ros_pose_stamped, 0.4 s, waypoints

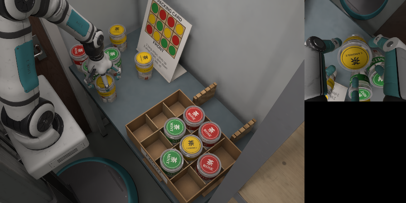R 370 167 162, 0 0 -100, 26 97 0, 99, tips 0 -57 147, 54 -17 147, 34 46 147, -34 47 146, -55 -18 146. Base. Camera 121 -552 1155, 30 43 -85, 80 -60 -2
pose: {position: {x: 0.3704, y: 0.1671, z: 0.1625}, orientation: {x: -0.130, y: -0.992, z: 0.001, w: 0.000}}
gripper: {position: 0.0988}
thumb: {thumb_x: 0.0000, thumb_y: -0.0573, thumb_z: 0.1465}
index: {index_x: 0.0542, index_y: -0.0175, index_z: 0.1466}
middle: {middle_x: 0.0339, middle_y: 0.0463, middle_z: 0.1467}
ring: {ring_x: -0.0337, ring_y: 0.0467, ring_z: 0.1463}
little: {little_x: -0.0549, little_y: -0.0178, little_z: 0.1463}
base: {forward: 0.0000, left: 0.0000, turn_left: 0.000}

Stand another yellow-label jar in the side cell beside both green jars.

pose: {position: {x: 0.3720, y: 0.1659, z: 0.1445}, orientation: {x: -0.130, y: -0.991, z: -0.003, w: 0.000}}
gripper: {position: 0.0878}
thumb: {thumb_x: 0.0000, thumb_y: -0.0507, thumb_z: 0.1466}
index: {index_x: 0.0483, index_y: -0.0162, index_z: 0.1466}
middle: {middle_x: 0.0302, middle_y: 0.0415, middle_z: 0.1467}
ring: {ring_x: -0.0300, ring_y: 0.0417, ring_z: 0.1463}
little: {little_x: -0.0490, little_y: -0.0160, little_z: 0.1463}
base: {forward: 0.0001, left: 0.0002, turn_left: 0.000}
